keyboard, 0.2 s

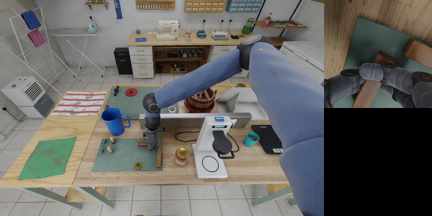R -69 772 427, -9 99 6, 29 8 -95, 2, tips 0 -25 178, 15 -14 156, -15 13 180. Base. Head 0 46. Camera 805, 0 72 69, 100 0 0

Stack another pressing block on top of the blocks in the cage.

> x2 thumb 0 1 -1 middle 0 -2 -2
